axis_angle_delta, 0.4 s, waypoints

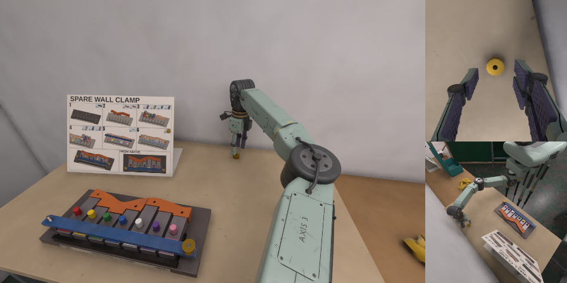R 865 126 54, 0 0 -100, 96 -28 0, 50. Base. Camera 241 28 481, 80 27 -54, 32 -95 0

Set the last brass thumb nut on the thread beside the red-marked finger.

position: -0.1 0.0 -3.3; rotation: 0.47 0.88 0.01 0.7
base: 0.0 0.0 0.0
